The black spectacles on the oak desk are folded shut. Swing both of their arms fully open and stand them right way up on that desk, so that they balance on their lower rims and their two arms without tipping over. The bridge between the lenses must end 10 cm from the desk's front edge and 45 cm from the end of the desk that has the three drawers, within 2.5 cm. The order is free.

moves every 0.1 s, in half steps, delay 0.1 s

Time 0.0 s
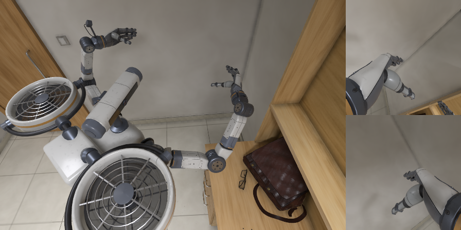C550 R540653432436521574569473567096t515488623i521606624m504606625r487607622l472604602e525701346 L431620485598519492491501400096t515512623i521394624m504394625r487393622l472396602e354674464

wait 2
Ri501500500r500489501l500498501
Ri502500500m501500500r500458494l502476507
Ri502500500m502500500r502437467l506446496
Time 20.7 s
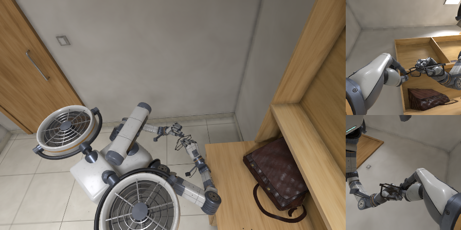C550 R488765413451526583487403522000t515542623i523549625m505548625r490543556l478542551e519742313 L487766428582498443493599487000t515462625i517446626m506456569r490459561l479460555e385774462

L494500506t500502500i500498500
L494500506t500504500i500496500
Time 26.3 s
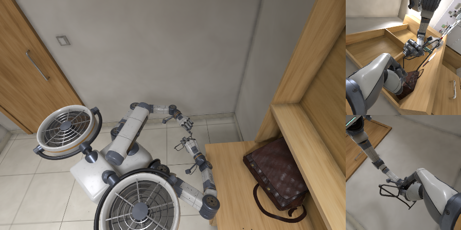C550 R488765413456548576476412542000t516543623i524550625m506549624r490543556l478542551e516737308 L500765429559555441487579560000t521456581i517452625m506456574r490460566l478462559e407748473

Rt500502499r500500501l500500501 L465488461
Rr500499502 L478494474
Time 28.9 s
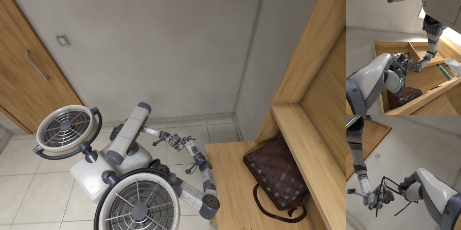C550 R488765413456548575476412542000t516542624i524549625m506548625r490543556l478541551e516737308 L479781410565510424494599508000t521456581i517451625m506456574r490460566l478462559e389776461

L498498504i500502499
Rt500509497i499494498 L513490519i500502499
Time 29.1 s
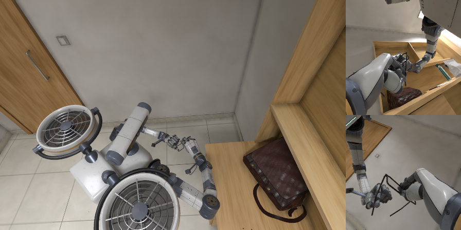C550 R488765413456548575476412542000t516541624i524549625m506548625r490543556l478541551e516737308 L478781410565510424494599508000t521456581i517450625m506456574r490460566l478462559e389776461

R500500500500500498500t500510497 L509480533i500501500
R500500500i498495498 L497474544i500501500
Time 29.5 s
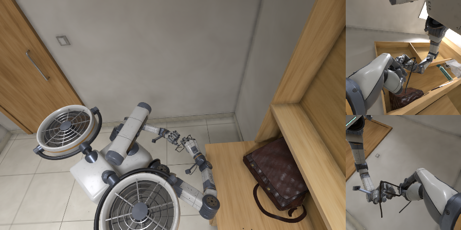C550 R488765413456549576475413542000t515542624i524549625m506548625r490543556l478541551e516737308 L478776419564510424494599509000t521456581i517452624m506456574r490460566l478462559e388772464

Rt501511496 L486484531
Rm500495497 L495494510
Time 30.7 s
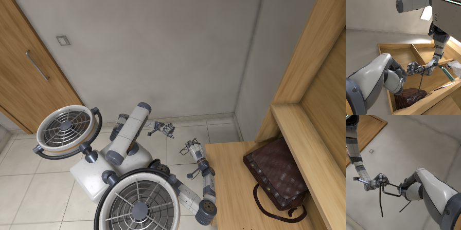C550 R500766404469548582482412544000t516542624i525548625m506547625r490543556l478541551e509734299 L468773432566512426492599509000t521456581i517453624m506456574r490460566l478462559e378765466

R583508438500534500500e457484455 L443486534509474515500
R583508436502534500500e459488465 L444484528511470519500
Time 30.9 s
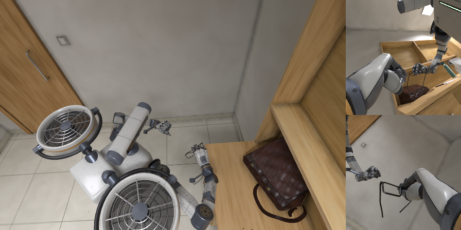C550 R507767398477548585487412546000t516542624i525548625m506547625r490543556l478541551e506732296 L463772435570516431488599511000t521456581i517453624m506456574r490460566l478462559e373762466

R581506438502532500500e464490471 L446484528513470519500
R581508440500532500500 L446484528513470519500
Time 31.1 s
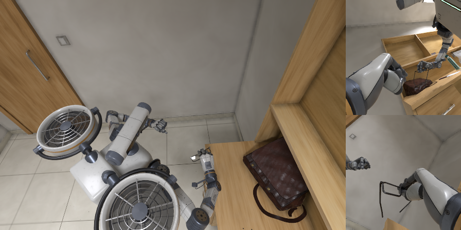C550 R519768390490547588494412547000t516542624i525548625m506547625r490543556l478541551e500730291 L456770439578527443477596514000t521456581i517453624m506456574r490460566l478462559e358751464

R581508440502534500500 L446484528511470519500
R579510440502534500500 L448484526511472517500
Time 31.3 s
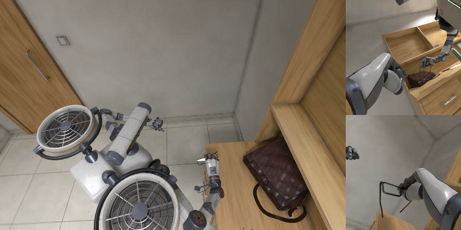C550 R526768385498547588498412547000t516542624i525548625m506547625r490543556l478541551e498730290 L452769442581533451471594515000t521456581i517453624m506456574r490460566l478462559e354747463

R579510442500534500500 L450486526511472517500
R576510446500530500500 L458488521509476515500
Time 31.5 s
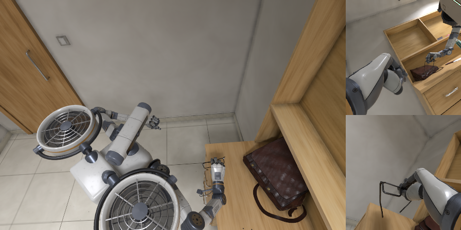C550 R537770377512546588506411546000t516542624i525548625m506547625r490543556l478541551e495729288 L445767446583542464461591515000t521456581i517453624m506456574r490460566l478462559e344733457

R574510446502526500500 L471492514507484511500
R574512448500524500500e502510500 L485496509504492504500
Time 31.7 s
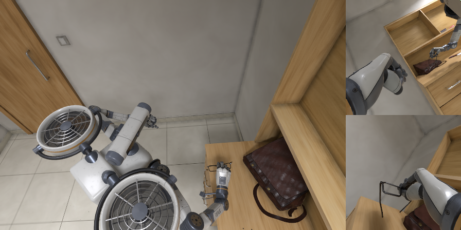C550 R543770372519546587509411545000t516542624i525548625m506547625r490543556l478541551e495729288 L443767447584546470457589515000t521456581i517453624m506456574r490460566l478462559e343730455

R572514450500522500500e510514505
R570514451500520500500e515510509 L500500500500500500500
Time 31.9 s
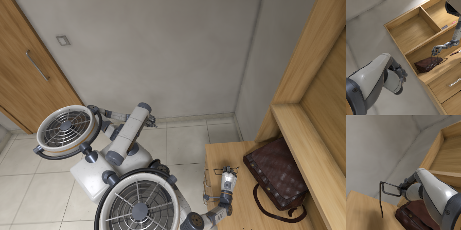C550 R554772365528546584514411544000t516542624i525548625m506547625r490543556l478541551e496730288 L441766448584547472456588515000t521456581i517453624m506456574r490460566l478462559e341726453

R568514451500520500500e519510512
R568514451500520500500e519510512
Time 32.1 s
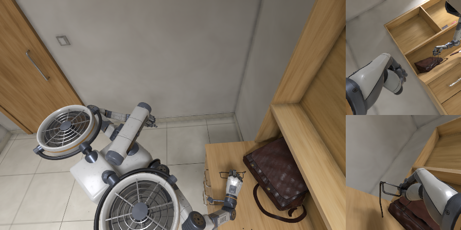C550 R561774359534546582517411542000t516542624i525548625m506547625r490543556l478541551e498731290 L441766448584547472456588515000t521456581i517453624m506456574r490460566l478462559e342726453

R562516455500518500500
R541524457500514500500
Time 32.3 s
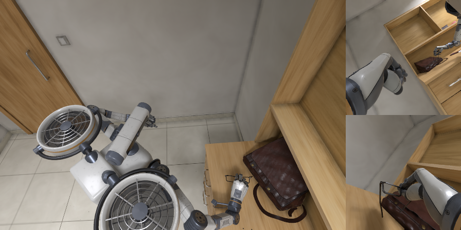C550 R567775355538546581519411541000t516542624i525548625m506547625r490543556l478541551e499732290 L441766448584547472456588515000t521456581i517453624m506456574r490460566l478462559e342726453

R517530459500510500500
R493528455498506502500
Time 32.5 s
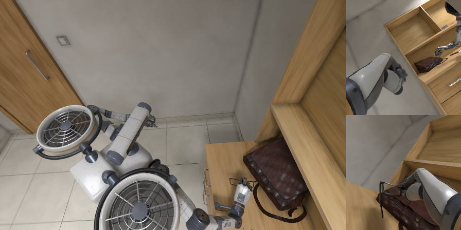C550 R571778349542545579521411540000t516542624i525548625m506547625r490543556l478541551e502733293 L441766448584547472456588515000t521456581i517453624m506456574r490460566l478462559e342726453

R478522450496502502500
R472520446494500504500
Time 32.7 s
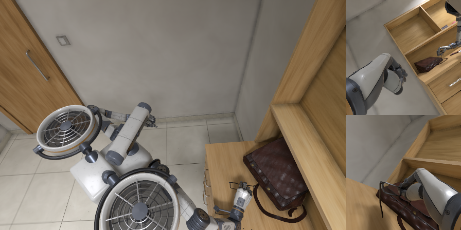C550 R568781344542547578522412541000t516542624i525548625m506547625r490543556l478541551e501733292 L441766448584547472456588515000t521456581i517453624m506456574r490460566l478462559e342726453

R472520448492500503500
R474524450490500505500
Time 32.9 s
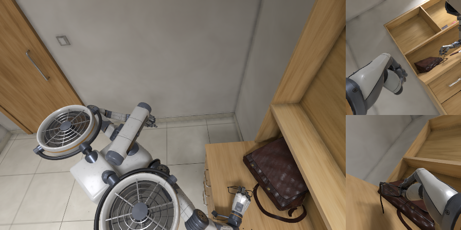C550 R566782339542549577523413543000t516542624i524548625m506547625r490543556l478541551e501732291 L441766448584547472456588515000t521456581i517453624m506456574r490460566l478462559e342726453

R477526456485500507500
R479530460481500511500
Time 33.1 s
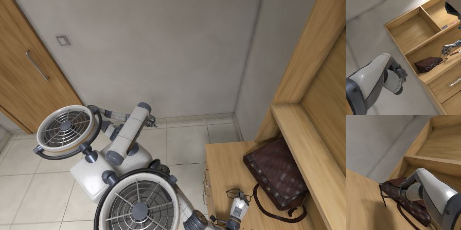C550 R562786333540554573526416548000t516542624i524548625m506547625r490543556l478541551e499731290 L441766448584547472456588515000t521456581i517453624m506456574r490460566l478462559e342726453

R481534464479500512500e489492491
R484538469479498512500e492496495
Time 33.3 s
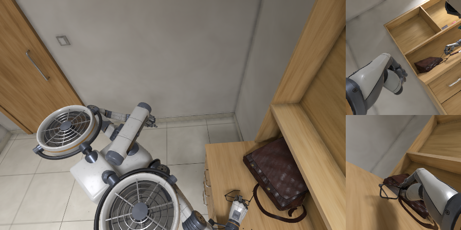C550 R560790329538562569530421554000t516542624i524548625m506547625r490543556l478541551e497730289 L441766448584547472456588515000t521456581i517453624m506456574r490460566l478462559e342726453

R488540473479500510500
R490540479479500510500
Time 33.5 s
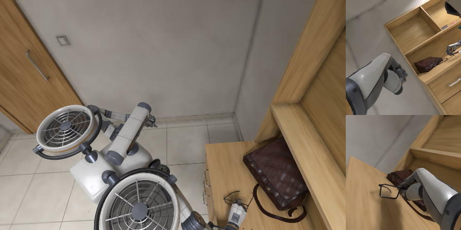C550 R559793326535567565532426559000t516542624i524548625m506547625r490543556l478541551e497730289 L441766448584547472456588515000t521456581i517453624m506456574r490460566l478462559e342726453

R491536483481500511500
R493530487483500509500
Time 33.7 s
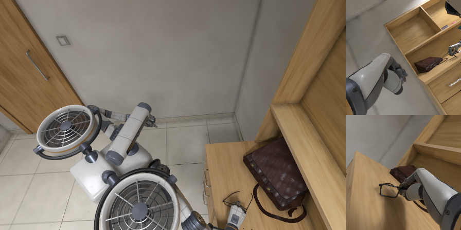C550 R557799323532574559536433565000t516542624i524548625m506547625r490543556l478541551e497729289 L441766448584547472456588515000t521456581i517453624m506456574r490460566l478462559e342726453

R495524492488500505500
R496518496492500503500
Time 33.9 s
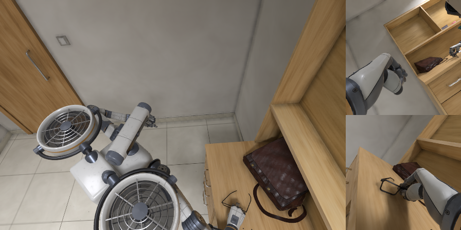C550 R557802322530578555537437568000t516542624i524548625m506547625r490543556l478541551e498729289 L441766448584547472456588515000t521456581i517453624m506456574r490460566l478462559e342726453

R500512500
Rt500507498i498496499m500496499
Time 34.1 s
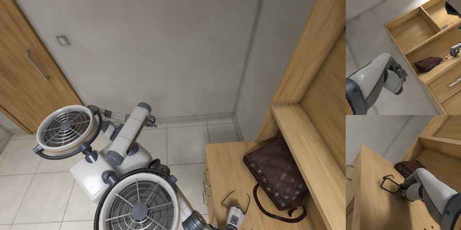C550 R557803322530579554537438569000t516542624i524548625m506547625r490543556l478541551e498729290 L441766448584547472456588515000t521456581i517453624m506456574r490460566l478462559e342726453

R500500500t500501500i499501500m500502500r500499501l501500501
Ri499501500r500498504l501499504
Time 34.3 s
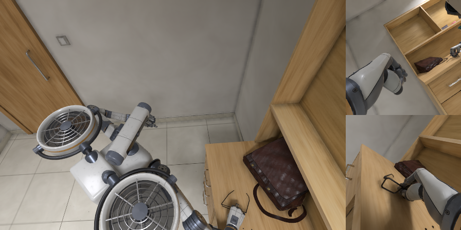C550 R557803322530579554537438569000t516542624i524549625m506547625r490543556l478541551e498730290 L441766448584547472456588515000t521456581i517453624m506456574r490460566l478462559e342726453

Rt500503499m500501499r500498505l501498505
Rt500507498i499497499m500498499l500499503
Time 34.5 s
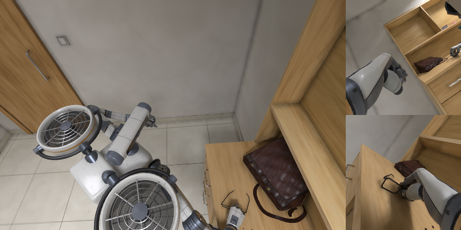C550 R557803322530579554537438569000t516542624i524551626m506550625r490541560l479540555e498729290 L441766448584547472456588515000t521456581i517453624m506456574r490460566l478462559e342726453

Rt500509497i498495498m500497498r500501499l500500499
Rm500496498r500501497
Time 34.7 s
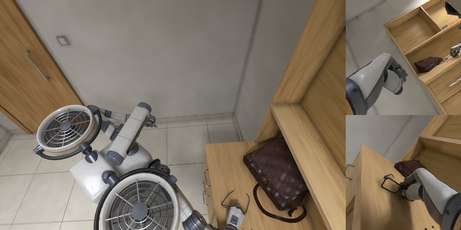C550 R557803322530579554537438569000t516543624i524551626m506550625r490541561l479540555e498729290 L441766448584547472456588515000t521456581i517453624m506456574r490460566l478462559e342726453

Rr500500498
R500498500t500502498i500500499m500501499r500499501l501500501
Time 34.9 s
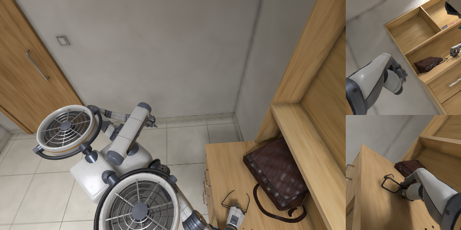C550 R557803322530579554537438569000t515543624i523551626m507549625r490541559l479540554e498729290 L441766448584547472456588515000t521456581i517453624m506456574r490460566l478462559e342726453

R500494500t500492500i501508500m500510500r500498503l501499503
R500492500t500484500i501514501m500516501r500499506l501498503
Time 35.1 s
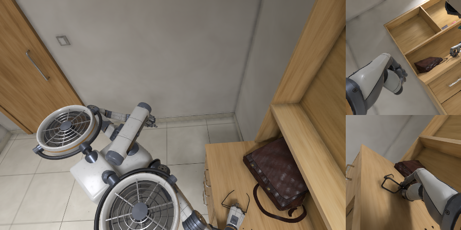C550 R557803322530579554537438569000t516542623i524553625m506552624r491540561l479540555e498729290 L441766448584547472456588515000t521456581i517453624m506456574r490460566l478462559e342726453

R500492500t499485501i500513501m500514501l500499503
R500494500i499508500
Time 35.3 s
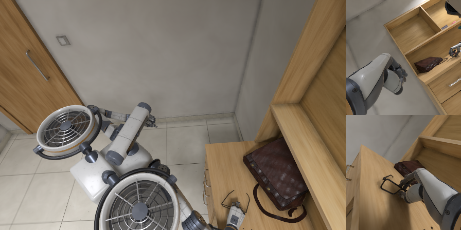C550 R557802322530579554537438569014t516533624i524561626m507562625r491540564l479538557e498729289 L441766448584547472456588515000t521456581i517453624m506456574r490460566l478462559e342726453

R500494500
Rr499500501l500500501
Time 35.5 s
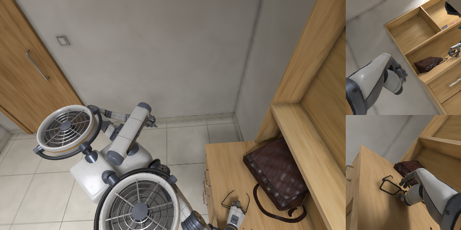C550 R557801322530579554537438569023t515528624i523566626m506566625r491540565l479539558e497728289 L441766448584547472456588515000t521456581i517453624m506456574r490460566l478462559e342726453

R500496500l500500501
hold
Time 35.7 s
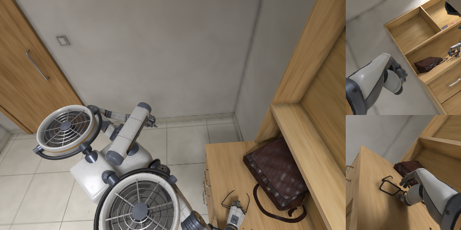C550 R557801322530579554537438569024t515527624i523566626m506566625r490540566l479539559e497728289 L441766448584547472456588515000t521456581i517453624m506456574r490460566l478462559e342726453

R498496500
R496492496
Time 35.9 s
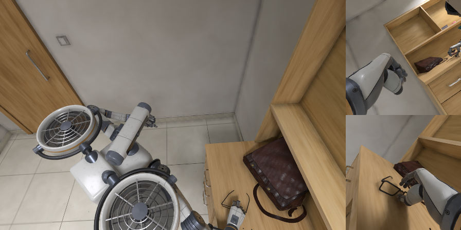C550 R556800322530579554537438569024t515527624i523566626m506566625r490540566l479539559e496728289 L441766448584547472456588515000t521456581i517453624m506456574r490460566l478462559e342726453

R495484490502500498500
R491474483504500498500
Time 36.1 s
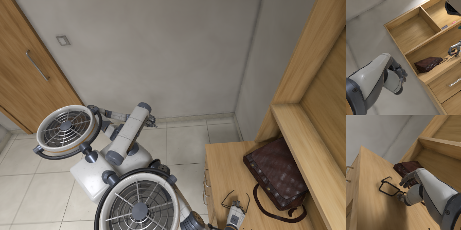C550 R556799321530578555537438569024t515527624i523566626m506566625r490540566l479539559e495727288 L441766448584547472456588515000t521456581i517453624m506456574r490460566l478462559e342726453

R488466477506500498500
R483452465513500493500
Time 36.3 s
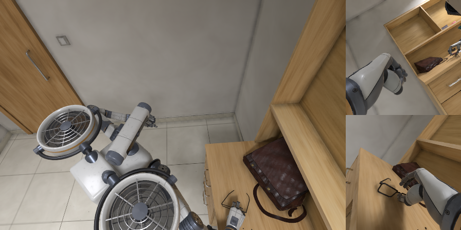C550 R555795319531577556537436568024t515527624i523566626m506566625r490540566l479539559e493725287 L441766448584547472456588515000t521456581i517453624m506456574r490460566l478462559e342726453

R477438456521500490500
R474430450525500486500
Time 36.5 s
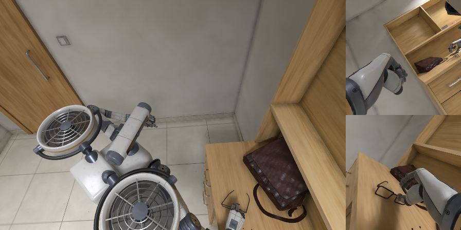C550 R553790315533573560535432564024t515527624i523566626m506566625r490540566l479539559e492725286 L441766448584547472456588515000t521456581i517453624m506456574r490460566l478462559e342726453

R474430452527498486500
R479442458523498488500
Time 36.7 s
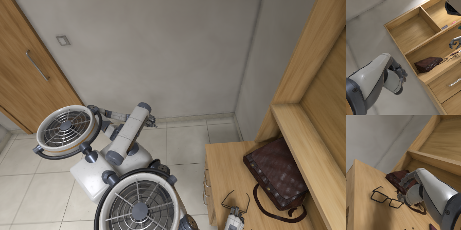C550 R549780309537563568530422555024t515527624i523566626m506566625r490540566l479539559e488724284 L441766448584547472456588515000t521456581i517453624m506456574r490460566l478462559e342726453

R486460471517500491500
R491480485
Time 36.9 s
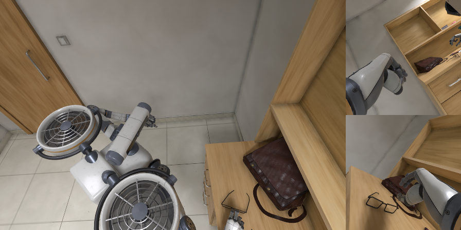C550 R548775306539557572527418550024t515527624i523566626m506566625r490540566l479539559e486724283 L441766448584547472456588515000t521456581i517453624m506456574r490460566l478462559e342726453

hold
hold
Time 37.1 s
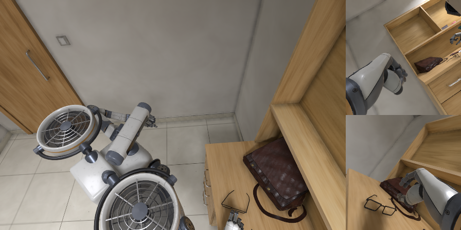C550 R547774305540556573527417550024t515527624i523566626m506566625r490540566l479539559e486724283 L441766448584547472456588515000t521456581i517453624m506456574r490460566l478462559e342726453

R502500502502500500500
hold
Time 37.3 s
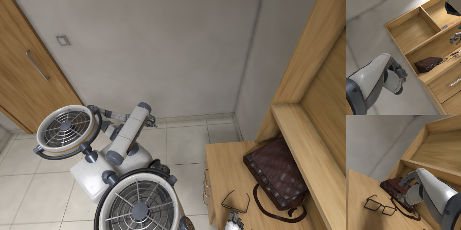C550 R547774305540556573527417549024t515527624i523566626m506566625r490540566l479539559e486725283 L441766448584547472456588515000t521456581i517453624m506456574r490460566l478462559e342726453

R500500500
hold
